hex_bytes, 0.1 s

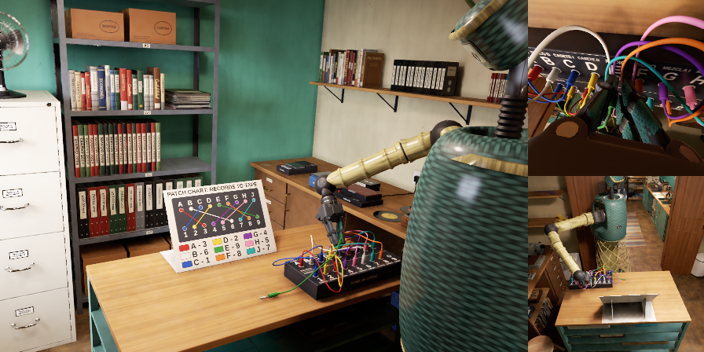R 311 649 1516, 18 75 -63, 96 0 28, 12. Camera 1575, 1 26 97, 100 -5 0

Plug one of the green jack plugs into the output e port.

80D7FC809800800800FFF
